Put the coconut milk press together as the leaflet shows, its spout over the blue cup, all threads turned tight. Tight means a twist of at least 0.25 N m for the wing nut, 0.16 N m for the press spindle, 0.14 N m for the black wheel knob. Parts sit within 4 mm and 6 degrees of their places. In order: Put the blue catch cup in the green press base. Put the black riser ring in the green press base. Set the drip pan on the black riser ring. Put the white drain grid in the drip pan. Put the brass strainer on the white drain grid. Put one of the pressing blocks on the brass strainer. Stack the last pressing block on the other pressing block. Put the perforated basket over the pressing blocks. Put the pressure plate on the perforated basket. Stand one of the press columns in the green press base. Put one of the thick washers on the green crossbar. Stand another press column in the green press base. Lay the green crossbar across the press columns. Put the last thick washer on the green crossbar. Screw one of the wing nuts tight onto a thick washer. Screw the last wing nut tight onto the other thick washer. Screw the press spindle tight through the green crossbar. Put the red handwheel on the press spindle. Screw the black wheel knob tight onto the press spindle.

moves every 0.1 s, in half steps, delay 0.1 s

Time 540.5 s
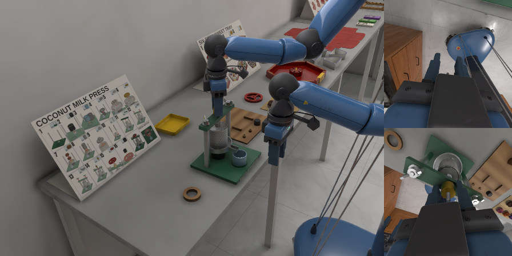C532 R514647504500600500480500598038e591597522 L553657447500600500557500582034e628617428

R500500500500382500500
R502500499500382500500
R500498500500382500500
R500500500500382500500
R500500500500384500500
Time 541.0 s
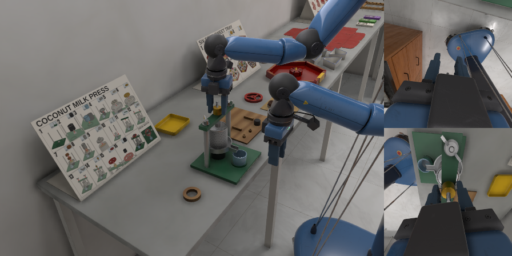C532 R513647504500600500403500524038e591596522 L553657447500600500557500582034e628617428

R502500499500382500500
R500498500500382500500
R500498500500382500500
R500500500500382500500
R500500500500382500500
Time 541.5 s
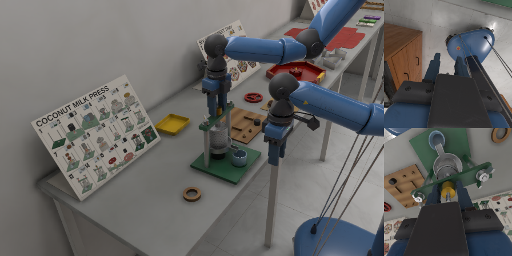C532 R513647504500600500437500423038e591596522 L553657447500600500557500582034e628617428

R501500502500390500478
R501500502500422500500
R502500499500458500500
R502498499500482500500
hold
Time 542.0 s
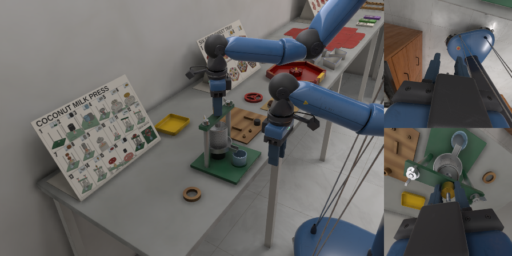C532 R513647504500600500504500400029e591597522 L553657447500600500557500582034e628617428

hold
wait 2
R500500500500550500500
R500500500500600500500
R500500500500616500500
R500500500500618500500
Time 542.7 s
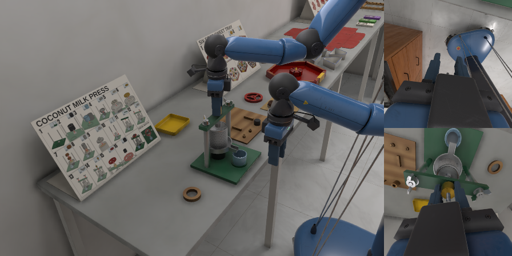C532 R513647504500600500468500405029e591596522 L553657447500600500557500582034e628617428

R500500500500618500500
R501500502500618500500
R501500502500618500500
R501500502500618500500
R502500499500618500500
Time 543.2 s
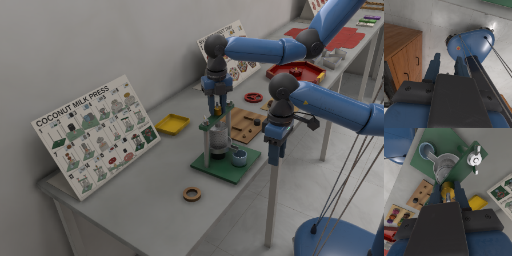C532 R513647504500600500401500487029e591596522 L553657447500600500557500582034e628617428

R502500499500618500500
R503500501500618500500
R503500501500618500500
R503500501500618500500
R503500501500618500500
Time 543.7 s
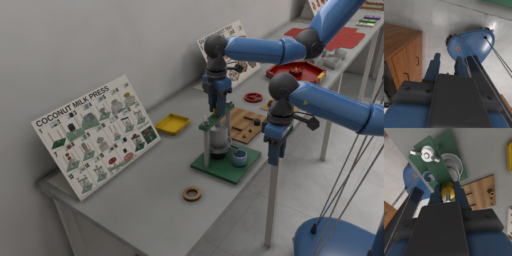C532 R513647504500600500446500584029e591597522 L553657447500600500557500582034e628617428

R503500501500618500500
R503500501500618500500
R502500499502618499500
R502500499502616499500
R502500499500616500500
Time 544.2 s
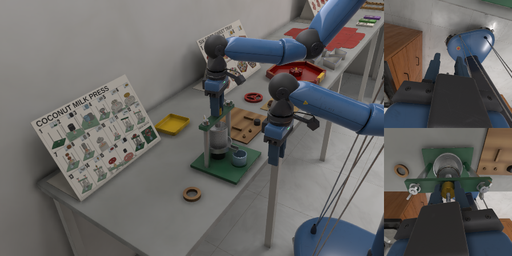C532 R513647504500600500552500585029e591597522 L553657447500600500557500582034e628617428

R503498501500618500500
R503498501500618500500
R502498499500618500500
R502498499500618500500
R502498499500618500500
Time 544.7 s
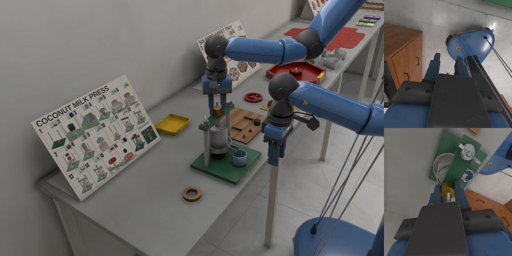C532 R513647504500600500600500490029e591597522 L553657447500600500557500582034e628617428

R502498499500618500500
R502498499500612500510
R502498499500578500509
R500498500500542500500
R500498500500518500500
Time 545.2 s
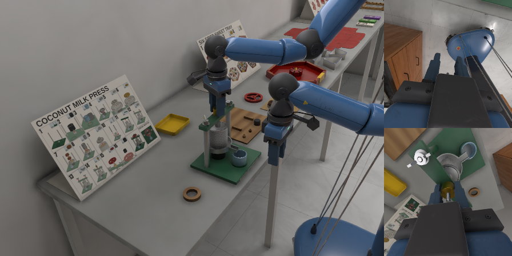C532 R513648504500600500546500411029e591597522 L553657447500600500557500582034e628617428

hold
hold
hold
hold
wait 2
R503500501500454500500
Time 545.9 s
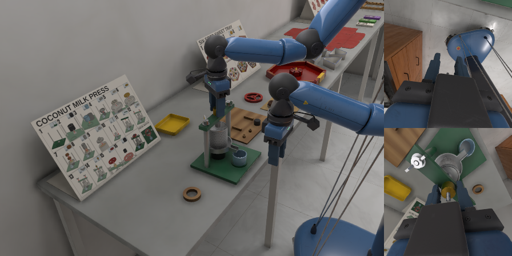C532 R513647504500600500539500408038e591597522 L553657447500600500557500582034e628617428

R502500499500408500500
R500500500500392500500
R500500500500390500500
R500500500500390500500
R500498500500392500500
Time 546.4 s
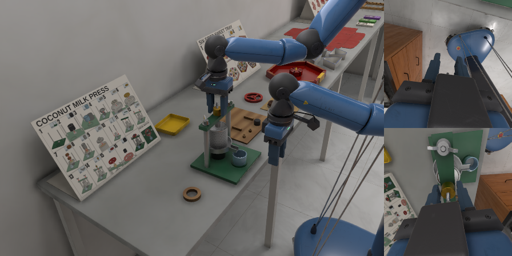C532 R514648504500600500592500460038e591597522 L553657447500600500557500582034e628617428

R500498500500392500500
R500500500500390500500
R501500502500390500500
R503500501502390499500
R502500499502392499500
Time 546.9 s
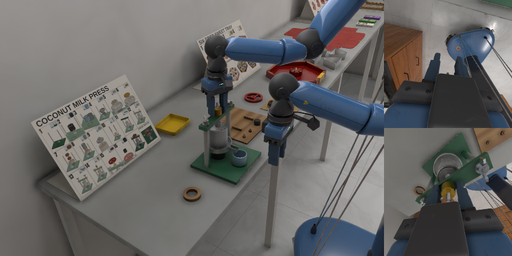C532 R513647504500600500581500559038e591597522 L553657447500600500557500582034e628617428

R500500500499392498500
R500498500499390498500
R500498500500390500500
R500498500500392500500
R500500500500392500500
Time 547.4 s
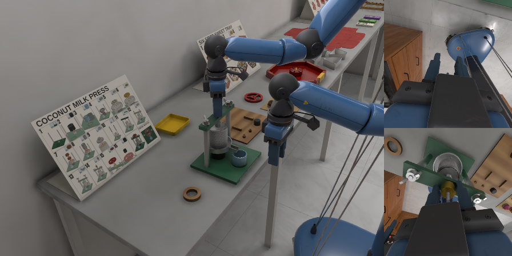C532 R514647504500600500490500599038e591597522 L553657447500600500557500582034e628617428

R500500500500390500500
R500500500500390500500
R500500500500392500500
R500498500500398500478
R502498499500426500500
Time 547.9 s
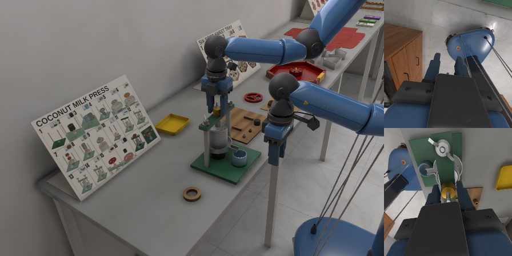C532 R513648504500600500409500541038e591597522 L553657447500600500557500582034e628617428

R502500499500460500500
R500500500500482500500
hold
hold
hold
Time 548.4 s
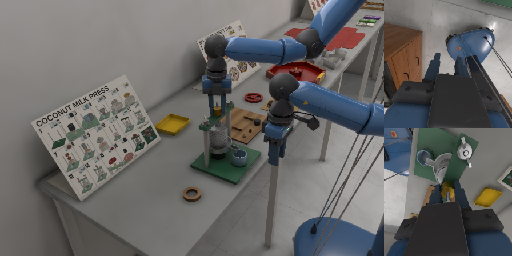C532 R513647504500600500400500504029e591597522 L553657447500600500557500582034e628617428

hold
R502500499500550500500
R502500499500598500500
R502500499500612500500
R502500499500612500500
R500500500500614500500
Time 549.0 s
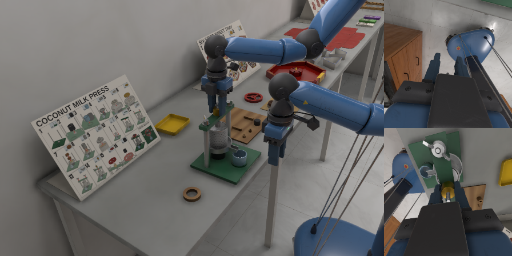C532 R513647504500600500425500567029e591597522 L553657447500600500557500582034e628617428

R500500500500614500500
R500500500500614500500
R500500500500614500500
R500500500500614500500
R500500500500614500500
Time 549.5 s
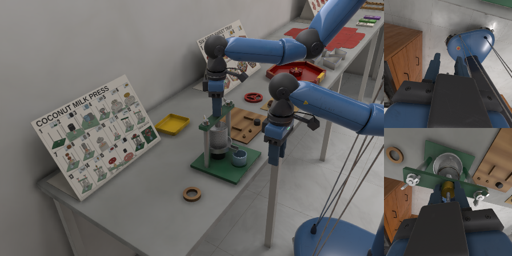C532 R513648504500600500524500597029e591597522 L553657447500600500557500582034e628617428

R500500500500614500500
R500500500500612500500
R501500502500598500500
R501500502500582500500
R501500502500576500500
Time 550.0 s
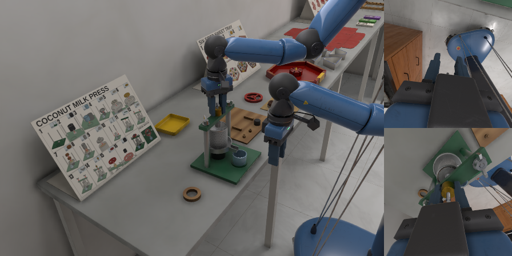C532 R513648504500600500594500533029e591597522 L553657447500600500557500582034e628617428

R500500500500576500500
R502500499500576500500
R501500497500576500500
R502500499502576499500
R501500502502570499500
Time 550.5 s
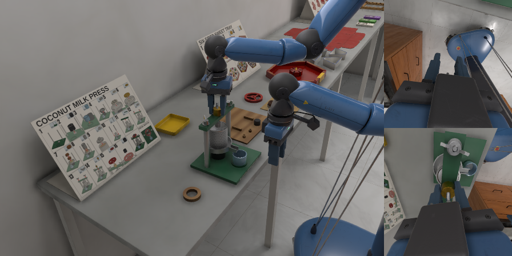C532 R513648504500600500593500464030e591597522 L553657447500600500557500582034e628617428

R502500499500546500500
hold
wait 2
R502498499500500500500
hold
hold
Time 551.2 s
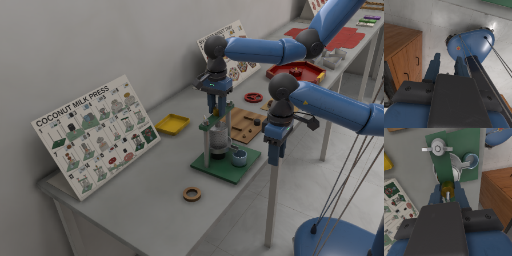C532 R513648504500600500581500442029e591596522 L553657447500600500557500582034e628617428

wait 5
R502498499500500500510
hold
hold
hold
R500500500
hold
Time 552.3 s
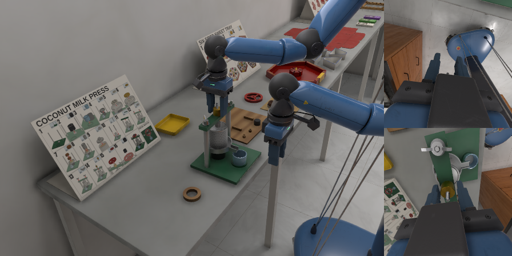C532 R514648504500600500581500442039e591596522 L553657447500600500557500582034e628617428

hold
hold
hold
R501492502500502500500
R502480504
R501462502
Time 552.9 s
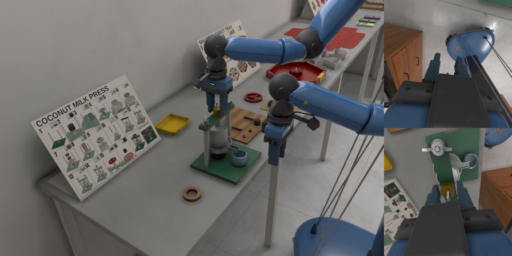C532 R513646504500600500581500441039e591596522 L553657447500600500557500582034e628617428

R503448505500498500540
R513454527500488500540
R526472554500476500540
R537500576500470500540
R541524589500470500534
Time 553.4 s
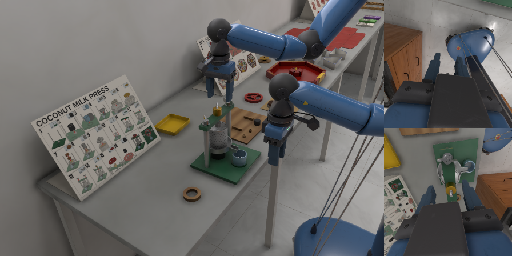C532 R517637512500600500587500452067e593598525 L553657447500600500557500582034e628617428

R542536591500470500500
R541538589500470500500
R538538588500472500500
R538540588500472500500
R538540588502472499500
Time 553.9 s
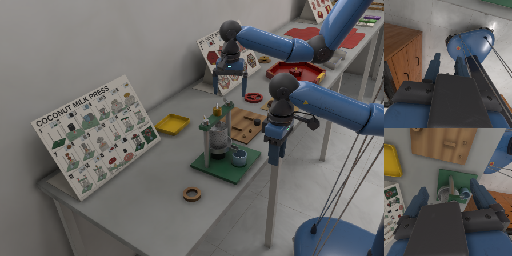C532 R528646538499600499598501478094e605606535 L553657447500600500557500582034e628617428

R536538589503472501500
R539538590501474502500
R541538589500474500500
R541538589502472499500
R539538590502472499500
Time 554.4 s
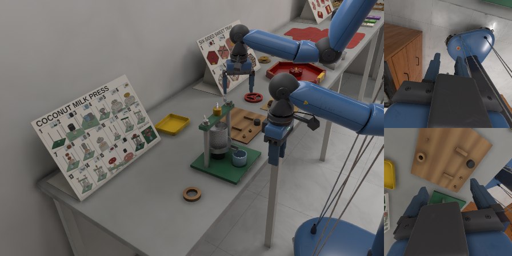C532 R539657562499600499600501504094e615611542 L553657447500600500557500582034e628617428

R540536587502472499500
R540536587502472499500
R541536589502472499500
R541534589502472499500
R543534588500472500500
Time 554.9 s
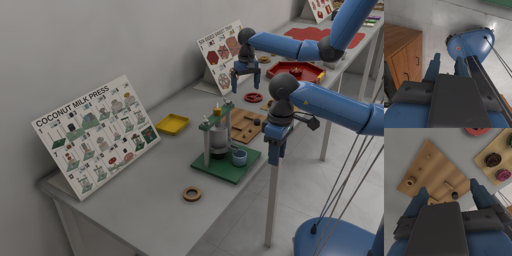C532 R550668587500600500595500531094e620611548 L553657447500600500557500582034e628617428

R543536588500472500500
R543538588502472499500
R540538583502472499500
R537542573502474499500
R531544560503476501500
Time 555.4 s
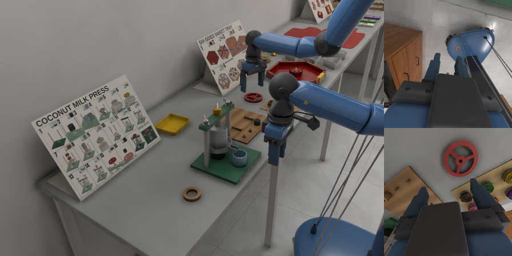C532 R561679611500600499584500555094e620610557 L553657447500600500557500582034e628617428

R524540544501480502500
R517536530500486500500
R509526518502490499500
R505516511502494499500
hold
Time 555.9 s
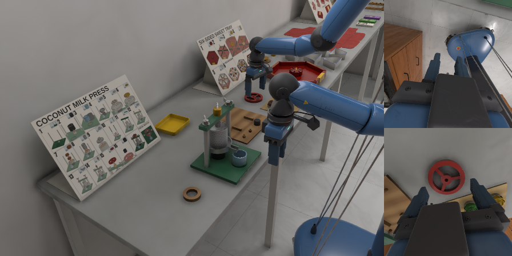C532 R566688621500600500574500567094e619607565 L553657447500600500557500582034e628617428

hold
hold
hold
R498504501
R494506501501498502500
R494506501
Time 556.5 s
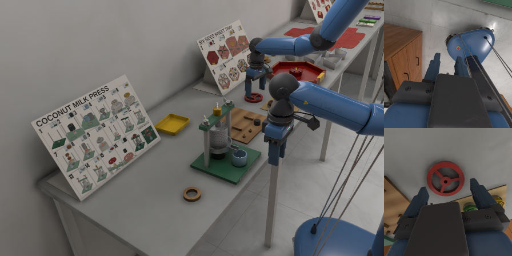C532 R566689621500600500574500567094e618606565 L553657447500600500557500582034e628617428

R496506500
R496510502
R498516501
R500524500
R500526500
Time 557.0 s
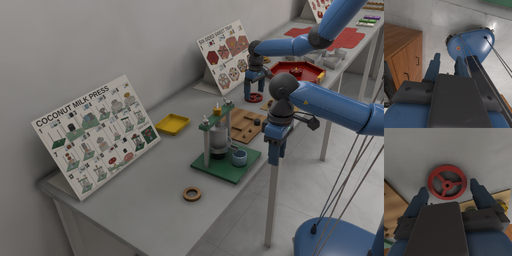C532 R565693621500600500574500568094e617605567 L553657447500600500557500582034e628617428

R500520500
R500512500
R500506500
hold
hold
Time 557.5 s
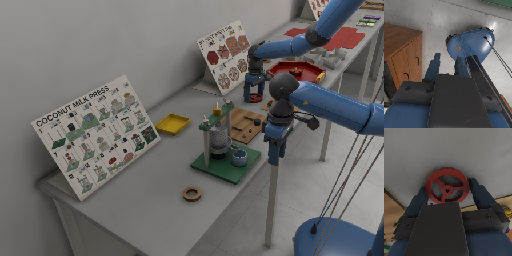C532 R565697622500600500574500568094e615604569 L553657447500600500557500582034e628617428

R500498500500500500483
hold
R500500500
hold
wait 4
R502492499
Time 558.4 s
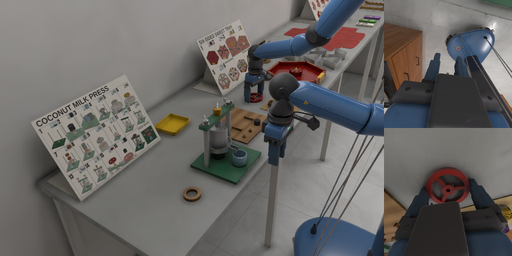C532 R565697622500600500574500568089e614603569 L553657447500600500557500582034e628617428

R501480497
R494460487500496500500
R484442472498492501500
R476432451498488501500
R469428435500486500500
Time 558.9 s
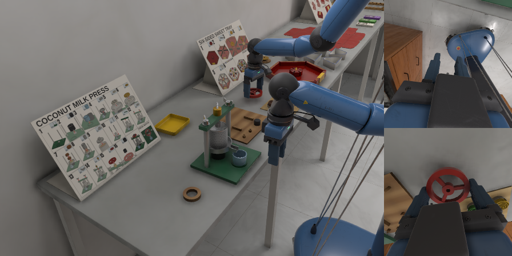C532 R563687617499600500571501571089e618607564 L553657447500600500557500582034e628617428

R463430424500486500500
R461436419498486501500
R459442415498486501500
R458446414498486501500
R457448412496486502500
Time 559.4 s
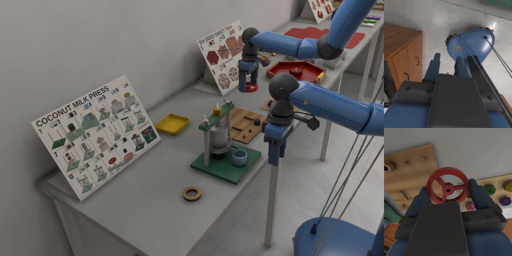C532 R553669596498600500561501579089e620611552 L553657447500600500557500582034e628617428

R457448412496486502500
R457448412498484501500
R457448412498484501500
R459448411499486503500
R459450411499486503500
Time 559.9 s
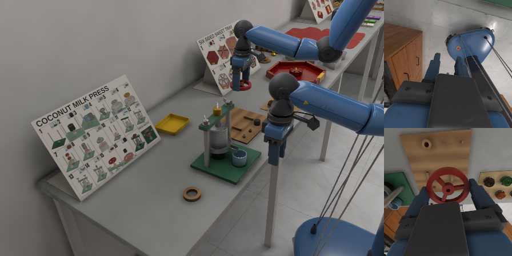C532 R541655571497600498549503587089e617611546 L553657447500600500557500582034e628617428

R457450412499484503500
R456448410499484503500
R458452409499486503500
R456454410499488503500
R456458410499488503500
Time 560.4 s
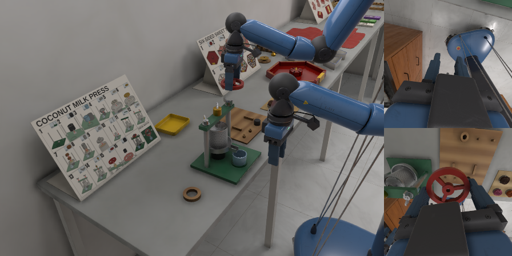C532 R530642546495600498536504593089e609608540 L553657447500600500557500582034e628617428

R456462408499488503500
R457466406501490502500
R458468405503490501500
R465472410503492501500
R472476420502494499500
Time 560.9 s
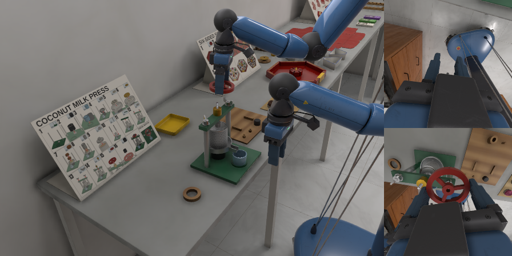C532 R518632520494600499526503596089e597602530 L553657447500600500557500582034e628617428

R479482434501494497500
R485490447500494496500
R494498465499496494500
R498504481500498496500
R500506491501498497500
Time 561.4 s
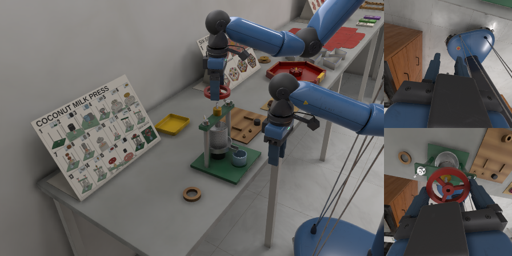C532 R514629505498600500522501598089e589595522 L553657447500600500557500582034e628617428

R501506497
R500506500
R501504502
hold
hold
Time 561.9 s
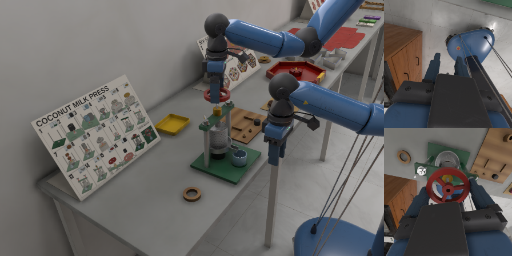C532 R514631505499600500521500598089e589595521 L553657447500600500557500582034e628617428

hold
R502510499
R504520498
R504522498
R504516498
R502510499
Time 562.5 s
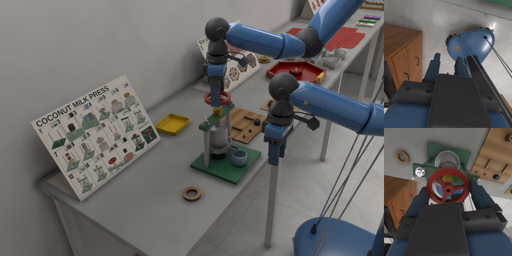C532 R514635505499600500521500598089e590596522 L553657447500600500557500582034e628617428

R499506498
R500504500
R502504499
R502506499
R500506500
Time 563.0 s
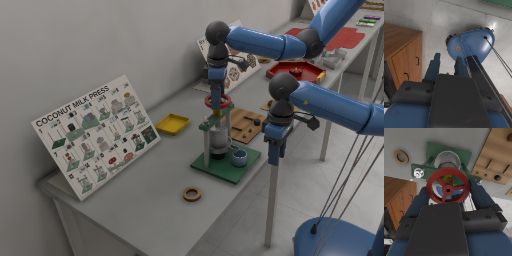C532 R514637504499600500521500598089e591596522 L553657447500600500557500582034e628617428

R500508500
hold
hold
R500502500
R502498499
R502494499
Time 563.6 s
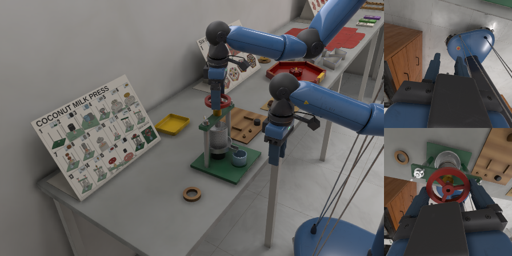C532 R514637504499600500521500598089e591596522 L553657447500600500557500582034e628617428

R500492500
hold
hold
hold
hold
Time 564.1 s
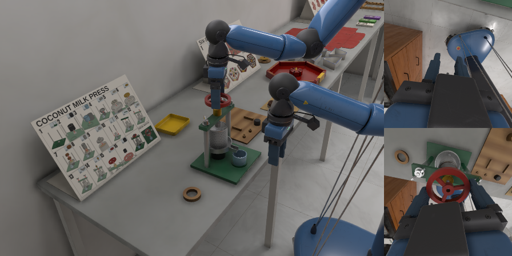C532 R514636504499600500521500598089e591596522 L553657447500600500557500582034e628617428

hold
hold
R500502500
hold
R503504501
R503504501
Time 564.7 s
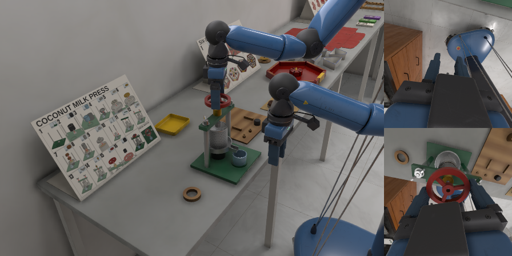C532 R514637504499600500521500598089e591596522 L553657447500600500557500582034e628617428

R500504500
R500506500
hold
hold
R500502500
R500496500
